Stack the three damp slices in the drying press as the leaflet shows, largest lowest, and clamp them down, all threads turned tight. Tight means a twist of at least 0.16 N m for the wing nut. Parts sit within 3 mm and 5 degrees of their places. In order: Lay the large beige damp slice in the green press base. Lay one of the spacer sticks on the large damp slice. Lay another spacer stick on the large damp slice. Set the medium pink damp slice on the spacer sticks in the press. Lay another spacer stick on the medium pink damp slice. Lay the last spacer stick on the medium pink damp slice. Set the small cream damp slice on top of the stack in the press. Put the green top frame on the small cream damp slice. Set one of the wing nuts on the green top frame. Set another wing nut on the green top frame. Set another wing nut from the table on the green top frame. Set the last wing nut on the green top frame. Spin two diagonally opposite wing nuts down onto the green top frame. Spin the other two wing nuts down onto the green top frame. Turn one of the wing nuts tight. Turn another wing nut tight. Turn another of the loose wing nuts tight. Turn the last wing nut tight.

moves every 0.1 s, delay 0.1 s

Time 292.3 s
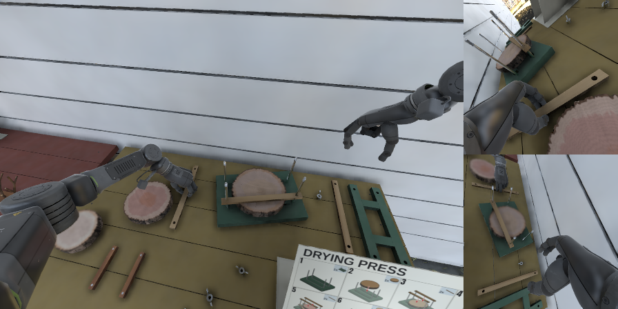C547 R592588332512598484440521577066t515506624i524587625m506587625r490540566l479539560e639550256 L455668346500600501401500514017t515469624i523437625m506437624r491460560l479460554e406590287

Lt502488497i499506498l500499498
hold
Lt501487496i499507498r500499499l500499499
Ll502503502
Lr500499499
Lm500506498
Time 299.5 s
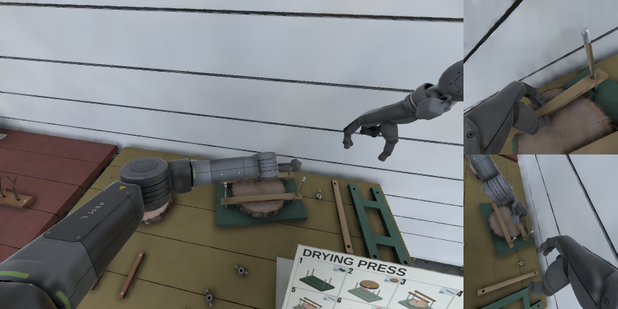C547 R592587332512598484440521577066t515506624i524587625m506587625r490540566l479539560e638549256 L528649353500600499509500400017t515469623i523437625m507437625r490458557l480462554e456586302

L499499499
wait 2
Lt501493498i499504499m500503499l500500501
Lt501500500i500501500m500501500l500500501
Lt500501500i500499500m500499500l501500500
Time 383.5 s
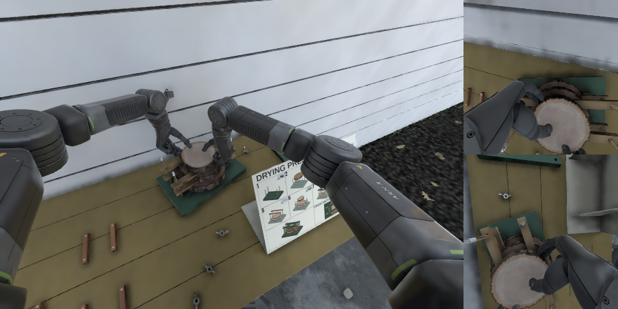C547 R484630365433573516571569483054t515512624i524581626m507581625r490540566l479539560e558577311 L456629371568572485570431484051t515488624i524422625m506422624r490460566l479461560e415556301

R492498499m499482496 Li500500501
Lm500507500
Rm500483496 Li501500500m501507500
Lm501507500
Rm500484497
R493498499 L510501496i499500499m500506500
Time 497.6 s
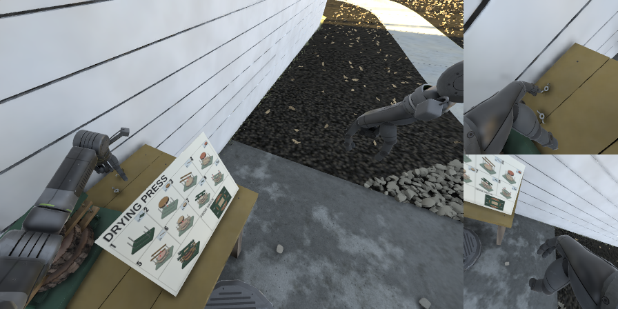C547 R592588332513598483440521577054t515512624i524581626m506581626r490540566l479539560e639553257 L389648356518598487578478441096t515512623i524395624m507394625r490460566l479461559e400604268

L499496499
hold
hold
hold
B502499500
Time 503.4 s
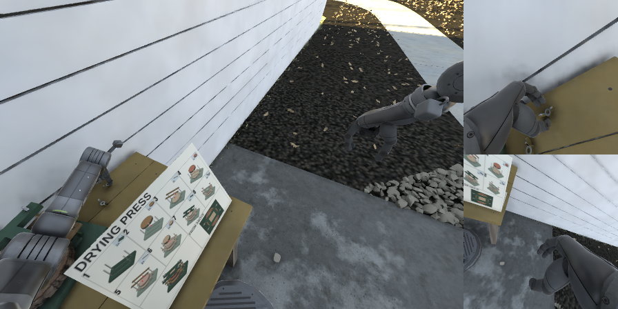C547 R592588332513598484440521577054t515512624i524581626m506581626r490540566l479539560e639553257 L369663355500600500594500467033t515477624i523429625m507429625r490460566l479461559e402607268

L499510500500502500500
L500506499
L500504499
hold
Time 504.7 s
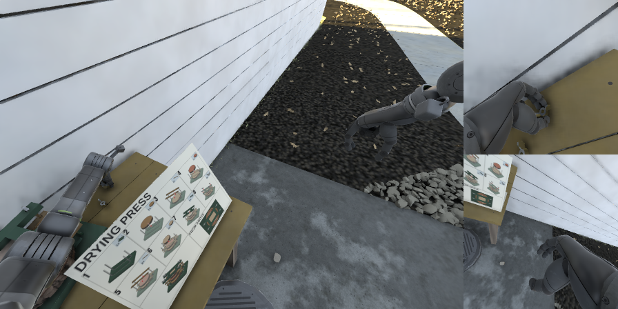C547 R592588332513598483440521577054t515512624i524581626m506581626r490540566l479539560e639553257 L368668355500600500593500464019t515470624i524437625m507436625r490460566l479461559e404607269

Lt500496500i500505500m500505500
Lt500498500i500505500m500505500
Lt500497499i500501499m500501499
Lt501490497i499503498m499502498r500500498l500500499
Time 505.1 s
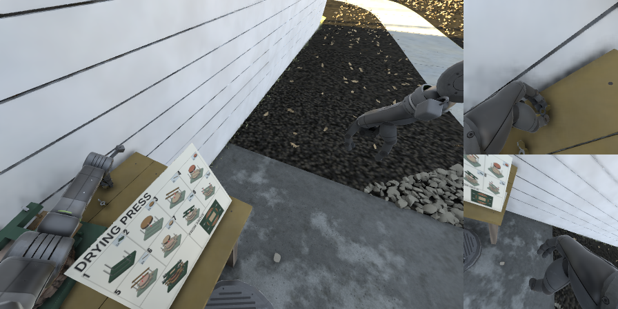C547 R592588332513598483440521577054t515512624i524581626m506581626r490540566l479539560e639553257 L368668355500600500593500464012t515469625i524442626m507441626r490460566l479461559e404607269

Lt501485495i499505498m499504497r500500497l501500497
Lt501485495i499506498m499506497
Lt501489497m500506498r500500497l501499497
Lt500492498i499505498m500505498r500500497l501500498
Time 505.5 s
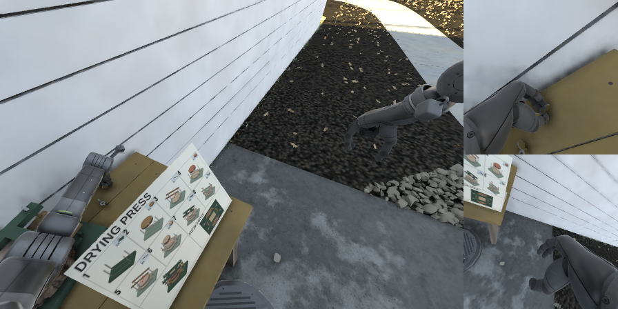C547 R592588332513598483440521577054t515512624i524581626m506581626r490540566l479539560e639553257 L368668355500600500593500464010t516466624i524441625m506441625r490460563l479461557e404607268

Ll500500498
Lr500500497l500500498
L500498499i499504499l500500498
L499491498
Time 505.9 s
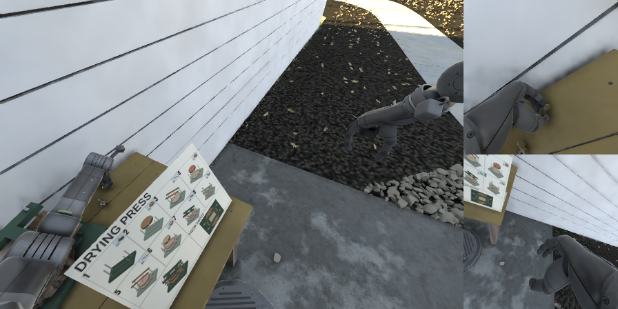C547 R592588332513598483440521577054t515512624i524581626m506581626r490540566l479539560e639553257 L368668355500600500593500464010t515467624i524442625m506441625r491460560l479460554e404607269

L498482495r500499498l500499498
L496469489500499500500
L495459482500498500500e478494481
L491450473500497500500t501490497i499505498r499499498l500499499
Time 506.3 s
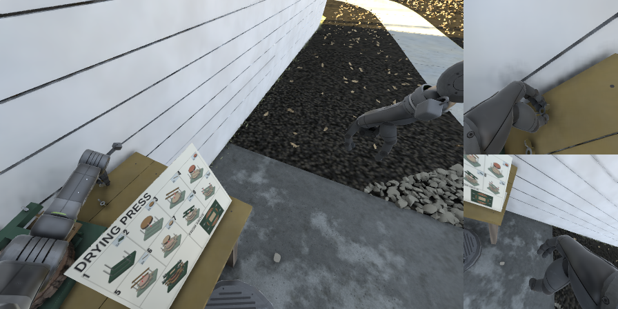C547 R592588332513598483440521577054t515512624i524581626m506581626r490540566l479539560e639553257 L368662353500600500594500465010t515467624i524442625m506441625r491459558l479460552e401607266

L489446465500496500500t501489496i499506498m500505498
L487444460500496500500t501487496m500506498r499499499l500499499
L487444459500496500500i498506498r500498499
L487444459499496499500m500507497
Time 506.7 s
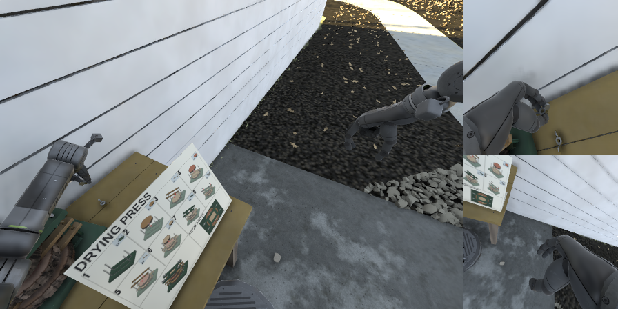C547 R592588332513598483440521577054t515512624i524581626m506581626r490540566l479539560e639553257 L364642341499600500595501469010t515466624i524442625m506441625r490458556l478459551e390603254

L487445459499495499500i498507498
L486453457499495499500e477477469
L486464455499496500500
L485479454499496500500
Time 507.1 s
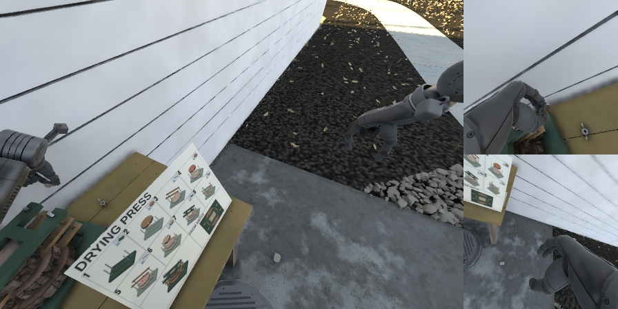C547 R592588332513598483440521577054t515512624i524581626m506581626r490540566l479539560e639553257 L359621325500600500597500475010t515466624i523442625m506441625r490457556l478458551e381595243

L486492455500497500500
L488501463500497500500
L492503475
L496503487
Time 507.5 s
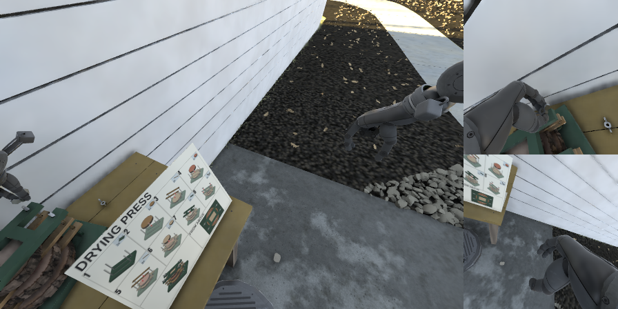C547 R592588332513598484440521577054t515512624i524581626m506581626r490540566l479539560e639553257 L354616308499600501598501479010t515466624i523442625m506441625r490457556l478458551e377592227

Lt500492497i499504498m500504498
hold
hold
Lt500491498
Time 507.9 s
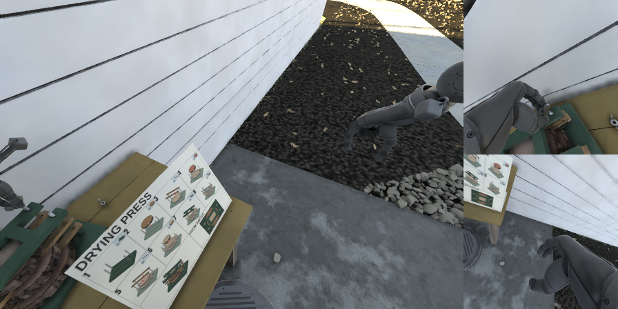C547 R592588332513598484440521577054t515512624i524581626m506581626r490540566l479539560e639553257 L353617305499600500598501480010t515467624i523442625m506441625r490457556l478458551e378593224

hold
hold
L501499501
hold
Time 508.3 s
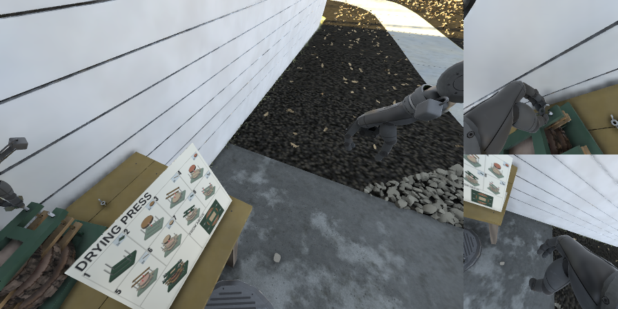C547 R592588332513598484440521577054t515512624i524581626m506581626r490540566l479539560e639553257 L353617305499600500598501480010t515467624i523442625m506441625r490457556l478458551e378593224

hold
L500500500
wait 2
L500501500
L500502501
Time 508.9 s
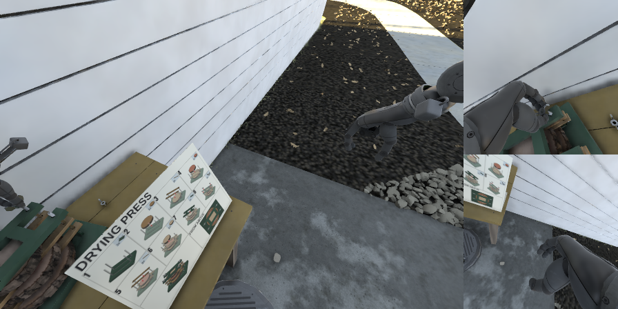C547 R592588332513598484440521577054t515512624i524581626m506581626r490540566l479539560e639553257 L353617305499600500598501480010t515467624i523442625m506441625r490457556l478458551e377593224

L501504501
L501504501
L500504501
L500503500
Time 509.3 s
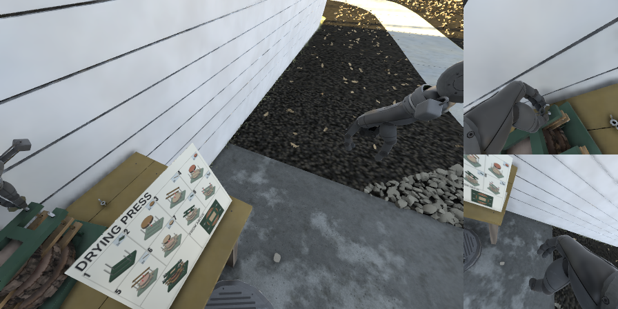C547 R592588332513598484440521577054t515512624i524581626m506581626r490540566l479539560e639553257 L353619305499600500598501480010t515467624i523442625m506441625r490457556l478458551e378593224

L500503500
L500504500
L500504500
L501504500
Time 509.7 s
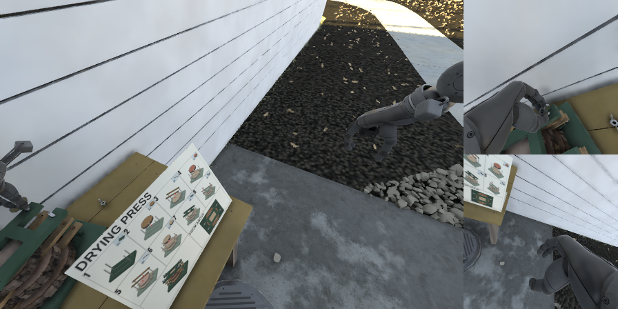C547 R592588332513598484440521577054t515512624i524581626m506581626r490540566l479539560e639553257 L353621306499600500598501480010t515467624i523442625m506441625r490457556l478458551e378594224

hold
hold
hold
L500502500
L500504500
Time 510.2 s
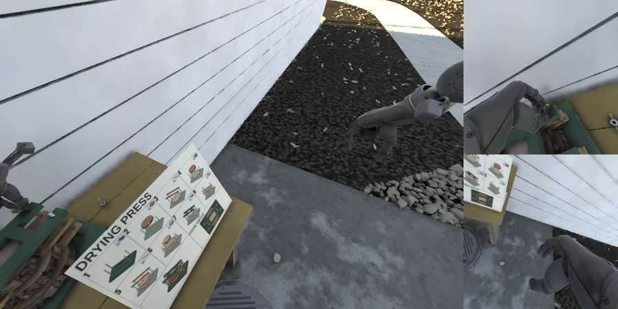C547 R592588332513598484440521577054t515512624i524581626m506581626r490540566l479539560e639553257 L353622306499600500598501480010t515466624i523441625m506441625r490457556l478458551e379594224

L500505500
L500503500500502500500
L501501499500513500500
L501501499499528500500t500489497i499506499m500506498
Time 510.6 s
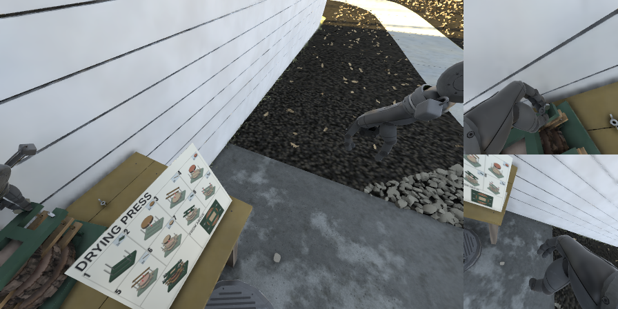C547 R592588332513598484440521577054t515512624i524581626m506581626r490540566l479539560e639553257 L353623306499600500598501479010t515466624i523441625m506441625r490457556l478458551e379595224

L501501499499541499500t500488496i499507498
L501501499500548499500t500488496m500506498
L501501499500551500500t499488496i499508497
L501501499500552500500
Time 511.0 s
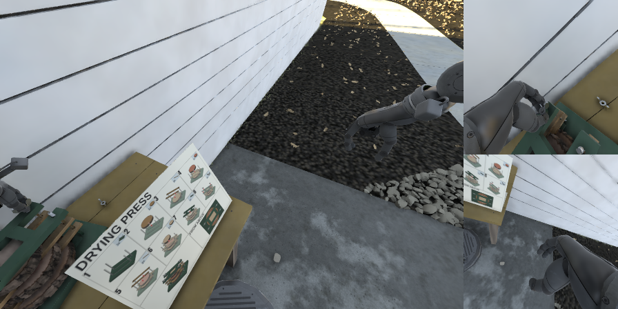C547 R592588332513598484440521577054t515512624i524581626m506581626r490540566l479539560e639553257 L353623306500600499577499436009t516465624i524441625m506441625r490457556l478458551e379594214

L501501500500552500500
L501501500500552500500
L501501500500552500500
L501501500500550500500
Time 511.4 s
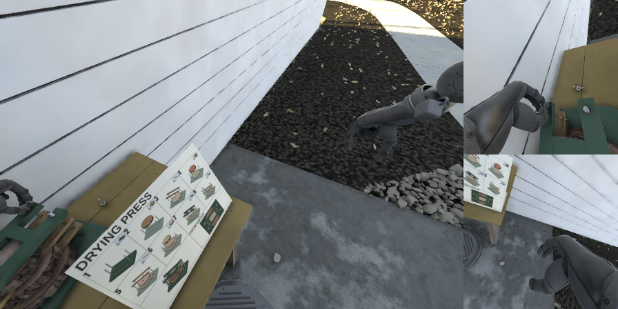C547 R592588332513598484440521577054t515512624i524581626m506581626r490540566l479539560e639553257 L353623305500600499517499401009t515465624i524441625m506441625r490457556l478458551e378590210

L501500500501534500500
hold
hold
hold
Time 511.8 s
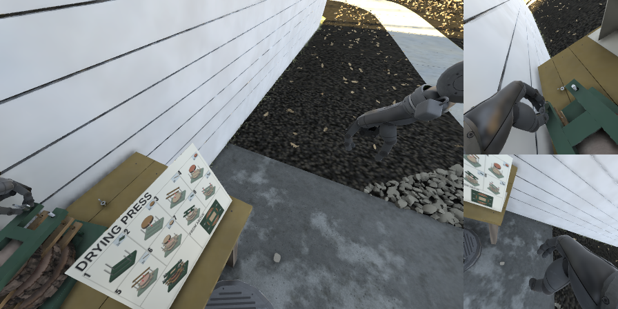C547 R592588332513598484440521577054t515512624i524581626m506581626r490540566l479539560e640553257 L353623305499600500471500404009t516466624i524441625m506442625r490457556l478458551e375585214

Lt499491497i499505498m500504498
Lt500497499i500502499m500502499
L502499500t500501500i500499500m500499500
L501498499t500501500i500499500
L501497499t500501500i500498500m500498500
L501495500t500502500i500497500m500498500
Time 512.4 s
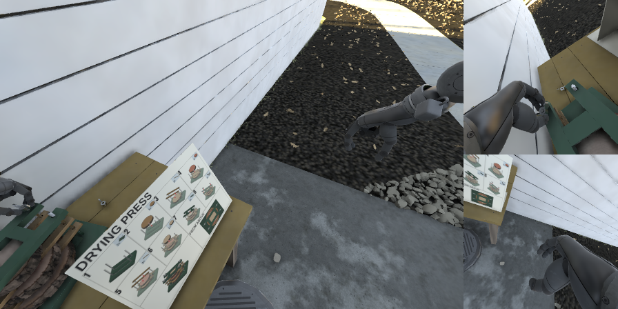C547 R592588332513598484440521577054t515512624i524581626m506581626r490540566l479539560e640553257 L353623305500600500471500404013t515467624i524440625m506440625r490457556l478458551e375585214

R501500500 L501490500t500506500i500494500m500494500r500501501l500501501
L501485500t500509500i500491500m500489500r500501502
L501479501m500491500r500502506l500501504
L501476501m500495500r500501504l501503505
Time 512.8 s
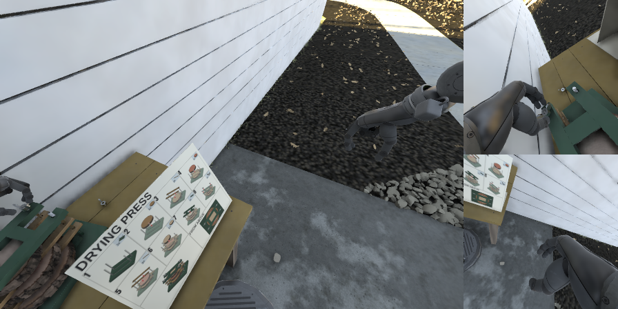C547 R592588332513598484440521577054t515512624i524581626m506581626r490540566l479539560e639553257 L353619305500600500471500404027t515474624i524432625m506431625r490458557l478459551e375585214

L500482501r500502507l501501506
L500492500r500501505
Lr500501504l500499503
Ll500500502
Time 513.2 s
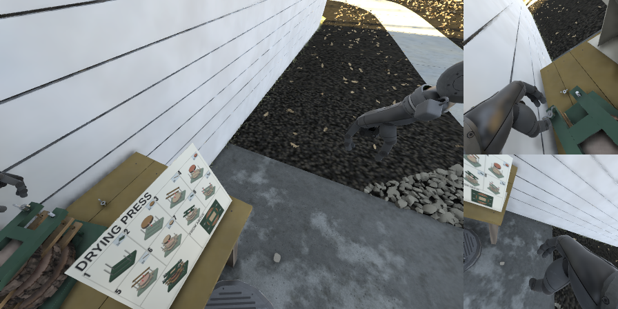C547 R592588332513598484440521577054t515512624i524581626m506581626r490540566l479539560e639553257 L353613305500600500470500404032t515477624i524430625m506429625r490460565l479461558e374583215

Lr500500501
L500496500
L500490501
L501482501
L501477501
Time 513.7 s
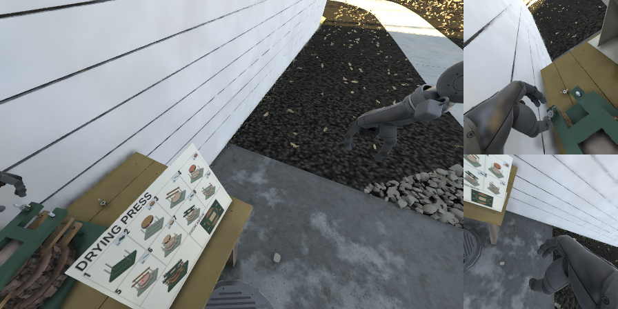C547 R592588332513598484440521577054t515512624i524581626m506581626r490540566l479539560e639553257 L353612305500600500470500404033t515477624i524430625m506429625r490460566l478461559e374582215

L501476500
L500479500
L500484500
hold
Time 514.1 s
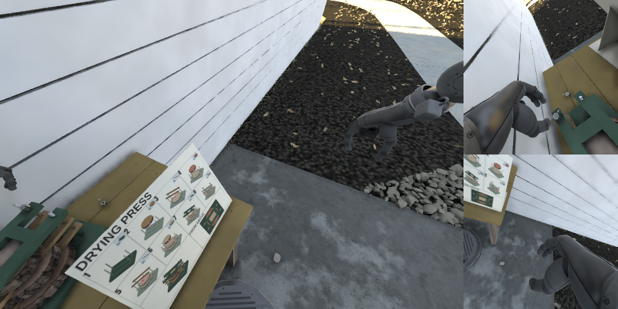C547 R592588332513598484440521577054t515512624i524581626m506581626r490540566l479539560e639553257 L353604305499600500470500404033t515477624i524430625m506429625r490460566l478461559e373579216

hold
hold
hold
B500500504
B501501511
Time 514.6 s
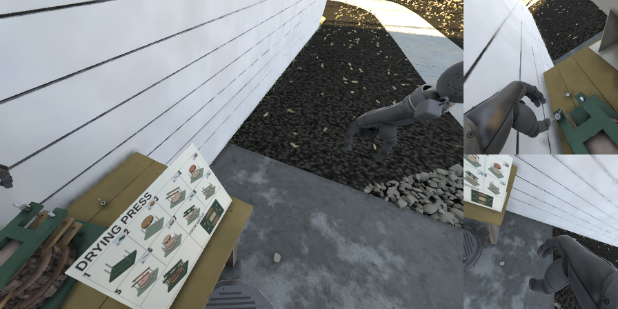C547 R592588332513598484440521577054t515512624i524581626m506581626r490540566l479539560e639553257 L353602305500600500470500404033t515477624i524430625m506429625r490460566l478461559e372579217

B501503520
B501504528
B502505537
B502505544
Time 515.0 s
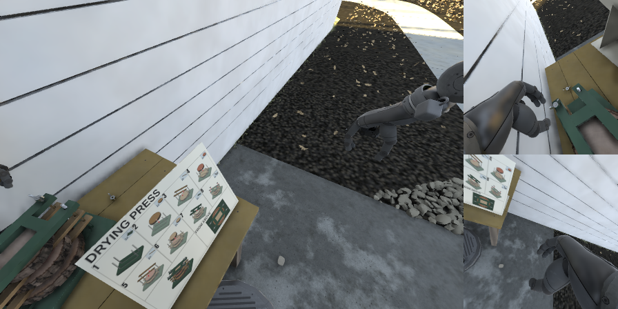C547 R592588332513598484440521577054t515512624i524581626m506581626r490540566l479539560e640553255 L353602305499600500470500404033t515477624i524430625m506429625r490460566l478461559e372579218

B502507551
B502507557
L501499500 B503508563
B503509568
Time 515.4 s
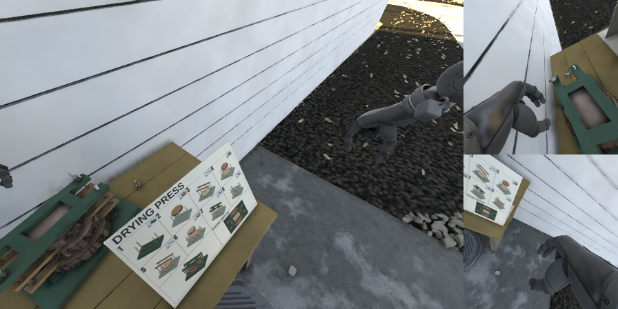C547 R592588332513598484440521577054t515512624i524581626m506581626r490540566l479539560e640553254 L353602305500600500470500404033t515477624i524430625m506429625r490460566l478461559e372579220

B503510572
B503510577
B503510580
B503510582
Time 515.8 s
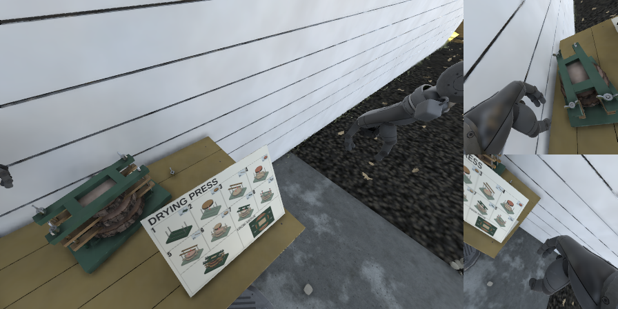C547 R592588332513598484440521577054t515512624i524581626m506581626r490540566l479539560e641553253 L353602305500600500471500404033t515477624i524430625m506429625r490460566l478461559e373579220

B504511584
B504511585
B503511583
B503511583
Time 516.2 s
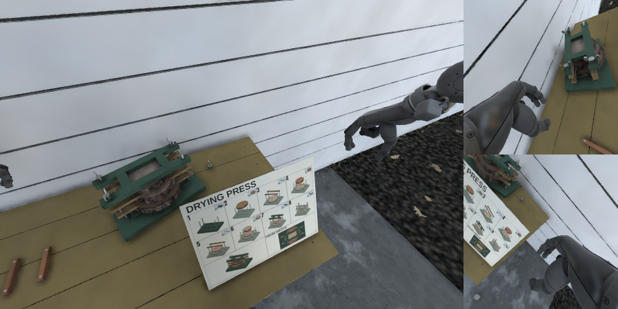C547 R592588332513598483440521577054t515512624i524581626m506581626r490540566l479539560e641553253 L353602305500600500470500404033t515477624i524430625m506429625r490460566l478461559e373579220

B503511582
B503510579
B503510574
B503509570
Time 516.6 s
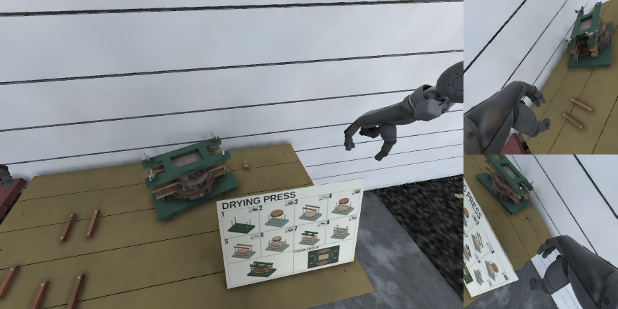C547 R592588332513598483440521577054t515512624i524581626m506581626r490540566l479539560e641553253 L353602305500600500470500404033t515477624i524430625m506429625r490460566l478461559e373579220

B503508566
B502507560
B502507553
B502506546
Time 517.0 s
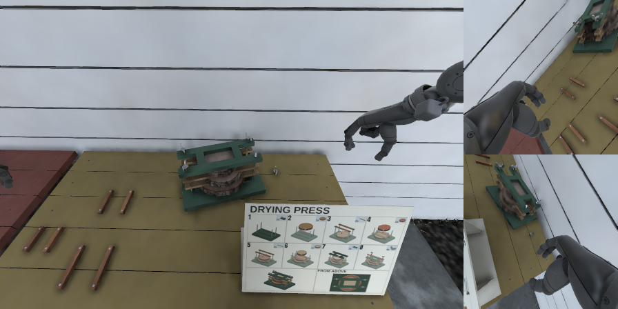C547 R592588332513598483440521577054t515512624i524581626m506581626r490540566l479539560e640553254 L353602305500600500470500404033t515477624i524430625m506429625r490460566l478461559e373579219

B502505539
B502504532
B501503524
B501502515
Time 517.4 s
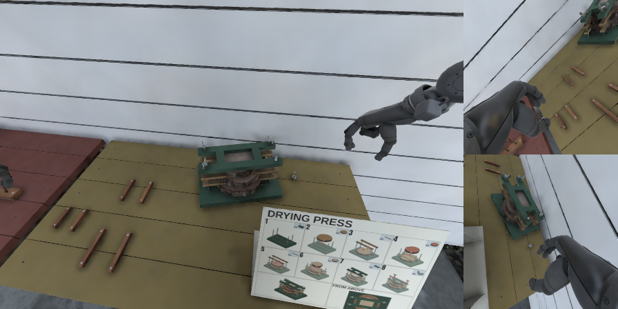C547 R592588332513598484440521577054t515512624i524581626m506581626r490540566l479539560e640553256 L353602305500600500470500404033t515477624i524430625m506429625r490460566l478461559e373579218

B500501507
hold
hold
hold
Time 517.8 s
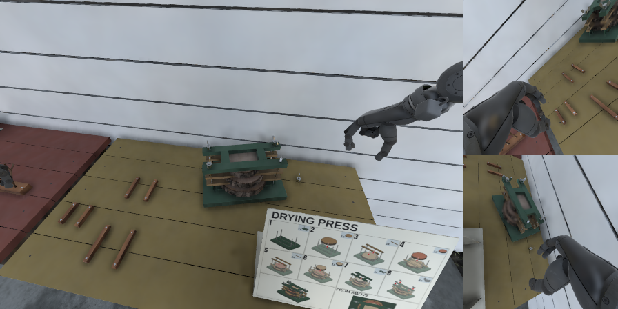C547 R592588332513598484440521577054t515512624i524581626m506581626r490540566l479539560e639553257 L353602305500600500470500404033t515477624i524430625m506429625r490460566l478461559e372579217

hold
hold
R499506504500498501500t500502500m500499500 L508497503499501500500
R498515508501496501500t500507499i500497499m500497499r500500499l500500499 L518495506498502501500
R495528514501492502500t500502500i500498500m500498500r500500501l501500500 L534491511497505502500
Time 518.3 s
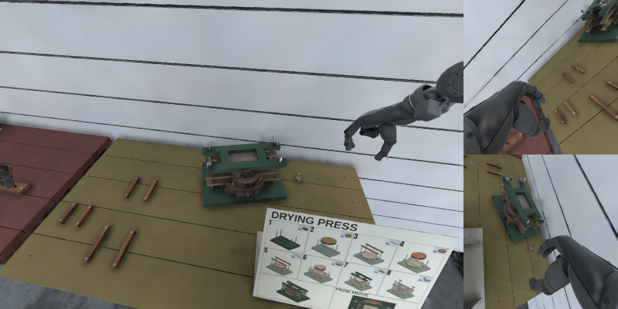C547 R592588332513598484439521577053t515513624i524581626m506581626r490540566l479539560e639553257 L354602306500600500470500405033t515477624i524430625m506429625r490460566l478461559e372578217

R494539520502489503500t500504500i500498500m500497500r500501500 L547487515496506502500
R492549525502486504500t500498500m501500500r500500501l500500501 L559484518494508502500
R491554528503485504500 L564483520494508503500
R489557530503484504500t500498500m500501500 L566483520494509503500
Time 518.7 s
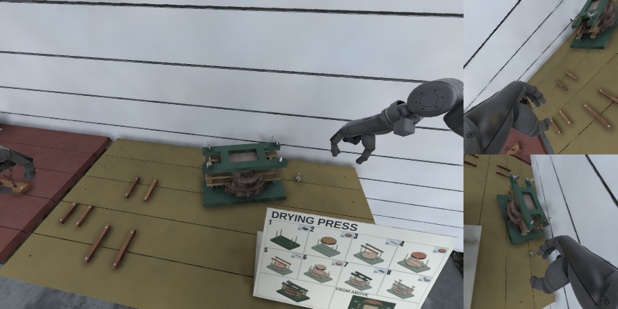C547 R589603340511599487429517568047t515517624i524579626m506578625r490540566l479539560e638557263 L370597311497600494463494407033t515477624i524430625m506429625r490460566l478461559e370572220

R490557530503484504500 L565483520494509502500
R489556529503484504500e481523530 L561484518494508502500e501427532
R490556528504484505500e477525531 L555486516494507502500e508435533
R490557529504484505500 L543490512496505501500e510454529
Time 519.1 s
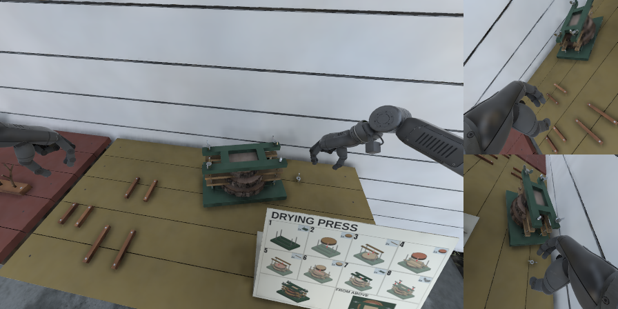C547 R585626351508599492415511551049t515515624i524579626m506579625r490540566l478539560e631566274 L395591318491599486453483413033t515477624i524430625m506429625r490460566l478461559e368546230

R490556528504484504500 L528493508498504500500
R490552524503485503500 L514496504
R492544520503487503500
R494533513503491502500
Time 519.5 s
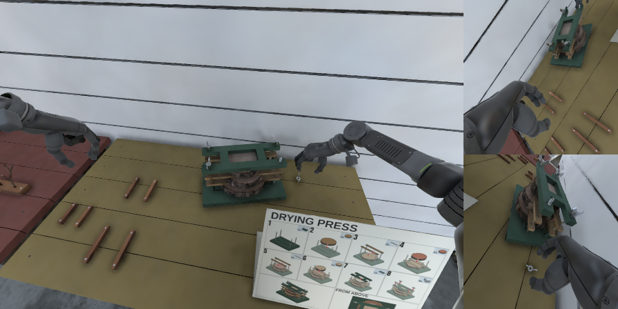C547 R580648362502600497405503531049t515515624i524579626m506579625r490540566l478539560e617579286 L408588322488598482448479417033t515477624i524430625m506429625r490460566l478461559e371533239

R497522508502494501500
R500510503501497500500
hold
hold
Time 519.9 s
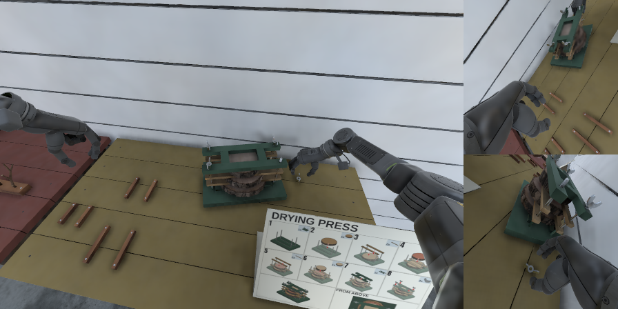C547 R578659366500600499402500522049t515515624i524579626m506579625r490540566l478539560e607585293 L408588322489598483448479417033t515477624i524430625m506429625r490460566l478461559e371533239

hold
hold
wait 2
R501499501 L500498497
hold
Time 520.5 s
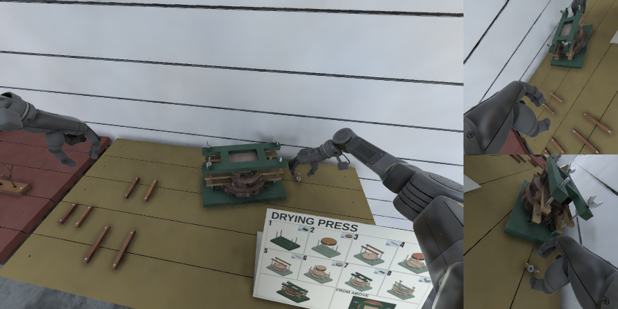C547 R578659367500600499402500522049t515515624i524579626m506579625r490540566l478539560e607585293 L408588322489598483448479417033t515477624i524430625m506429625r490460566l478461559e371533239

hold
hold
R500506498t500503500i500497500m500497500
R499513498t500505500i500495500m500495500
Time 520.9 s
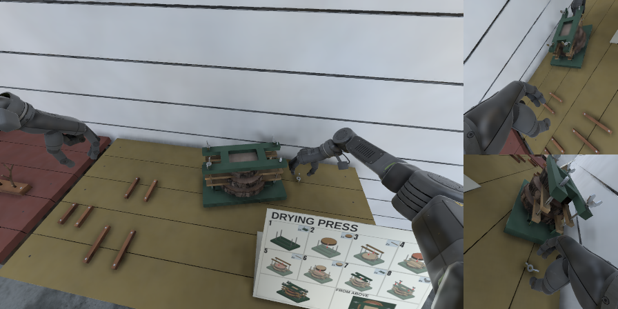C547 R578659367500600500402500522049t515515624i524579626m506579625r490540566l478539560e606585293 L408588322489598483448479417033t515477624i524430625m506429625r490460566l478461559e371533239

R499517498i500495500m500495500
R500516499501501501500t500504500i500494500m500495500
R500513499t500504500i500494500m500495500
R501510498i500494500m500495500
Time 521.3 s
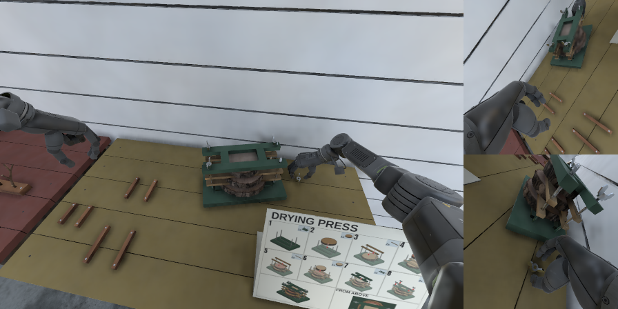C547 R578665367500600500403500523037t515520624i524572626m506572625r490540566l478539560e603588294 L408588322489598483448479417033t515477624i524430625m506429625r490460566l478461559e371533239

R500506498t500503500i500494500m500495500
R500504499t500503500i500494500m500495500
Rt500504500i500494500m500495500
Rt500504500i500494500m500495500
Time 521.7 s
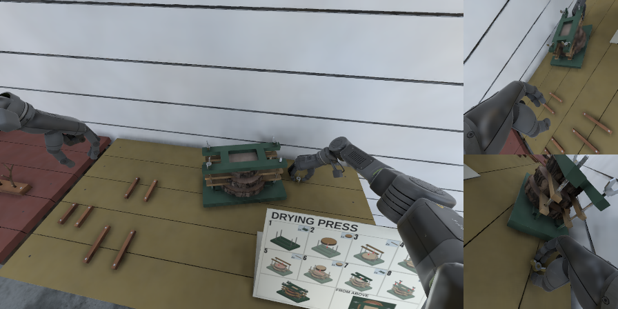C547 R578668367499600500403499523027t515524624i524564626m506566625r490540566l478539560e601590294 L408588322489598483448479417033t515477624i524430625m506429625r490460566l478461559e371533239

Rt500504500i500494500m500495500
Rt500504500i500494500m500495500
Rt500504500i500493500m500495500
Rt500504500i500493500m500495500
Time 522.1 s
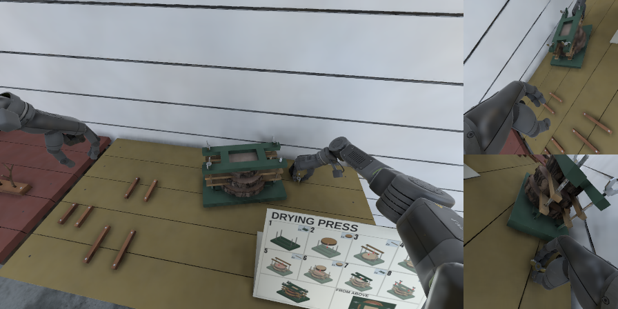C547 R578668367499600500403499523016t515528624i524558626m506560626r490540566l478539560e601590294 L408588322489598483448479417033t515477624i524430625m506429625r490460566l478461559e371533239

Rt499500500i500496499m500495500
Ri499499499m500495500
Rt500502500i499498499m500499500
Rt501509498i499494498m500498498r500500499l501500499
